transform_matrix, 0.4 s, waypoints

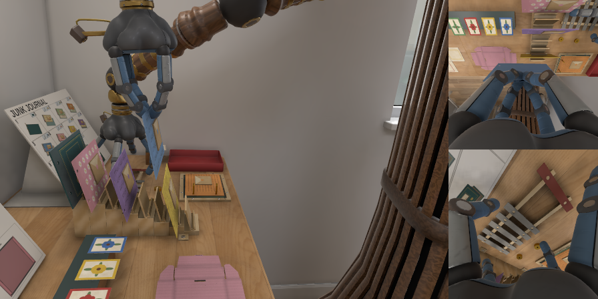R 773 -52 56, 0 0 -100, -97 -25 0, 132, tips 0 -76 179, 143 0 160, 0 75 179, -143 0 160. L 565 229 315, -10 -3 -99, 88 -47 -7, 1, tips 0 9 178, 10 -1 178, 0 -12 177, -10 -1 178. Base. Camera 317 799 434, 15 -94 -30, -98 -18 6
right matrix: 0.255 -0.967 -0.002 0.773 -0.967 -0.255 -0.001 -0.052 0.000 0.002 -1.000 0.056; gripper: 0.132; thumb: 0.000 -0.076 0.179; index: 0.143 0.000 0.160; middle: 0.000 0.075 0.179; ring: -0.143 0.000 0.160
left matrix: 0.463 0.881 -0.096 0.565 0.884 -0.467 -0.030 0.229 -0.071 -0.071 -0.995 0.315; gripper: 0.001; thumb: 0.000 0.009 0.178; index: 0.010 -0.001 0.178; middle: 0.000 -0.012 0.177; ring: -0.010 -0.001 0.178
base: 0.000 0.000 0.000

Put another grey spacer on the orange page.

right matrix: 0.245 -0.969 0.000 0.772 -0.969 -0.245 0.001 -0.053 -0.001 0.000 -1.000 0.022; gripper: 0.133; thumb: 0.000 -0.077 0.179; index: 0.147 0.000 0.157; middle: 0.000 0.076 0.179; ring: -0.146 0.000 0.158
left matrix: 0.463 0.881 -0.096 0.565 0.884 -0.467 -0.031 0.229 -0.072 -0.070 -0.995 0.315; gripper: 0.000; thumb: 0.000 -0.013 0.163; index: -0.020 -0.001 0.156; middle: 0.003 0.016 0.157; ring: 0.019 0.001 0.158
